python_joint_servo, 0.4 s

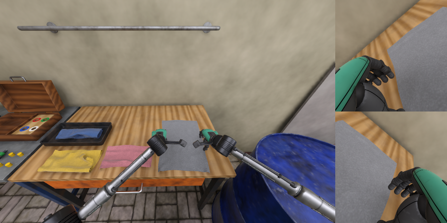R joints 22 48 -42 111 10 -56 54, 510 -203 861, 21 0 -98, 98 1 21, 60, tips 15 9 125, 21 84 125, 4 84 125, -13 84 122, -27 87 110. L joints 23 14 -45 101 -12 -72 50, 508 25 863, 19 0 -98, -98 -1 -19, 60, tips 15 -9 125, 21 -84 126, 4 -84 126, -13 -85 122, -27 -87 109. Torso joints 320. Base. Head 0 34. Camera 112 0 1390, 79 0 -61, 0 -100 0
right.servo_j([0.381, 0.845, -0.739, 1.932, 0.171, -0.981, 0.948])
right.gripper.move(0.060)
right.move_thumb(0.015, 0.009, 0.125)
right.move_index(0.021, 0.084, 0.125)
right.move_middle(0.004, 0.084, 0.125)
right.move_ring(-0.013, 0.084, 0.122)
right.move_little(-0.027, 0.087, 0.110)
left.servo_j([0.397, 0.244, -0.784, 1.767, -0.203, -1.258, 0.867])
left.gripper.move(0.060)
left.move_thumb(0.015, -0.009, 0.125)
left.move_index(0.021, -0.084, 0.126)
left.move_middle(0.004, -0.084, 0.126)
left.move_ring(-0.013, -0.085, 0.122)
left.move_little(-0.027, -0.087, 0.109)
torso.move(0.320)
base.move(0.000, 0.000, 0.000)
head.move(-0.001, 0.601)

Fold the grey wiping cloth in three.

right.servo_j([0.599, 0.710, -0.794, 1.651, 0.355, -0.987, 0.772])
right.move_index(0.021, 0.085, 0.125)
right.move_little(-0.027, 0.086, 0.109)
left.servo_j([0.624, 0.175, -0.797, 1.462, -0.011, -1.212, 0.826])
left.move_thumb(0.015, -0.010, 0.125)
left.move_middle(0.004, -0.085, 0.126)
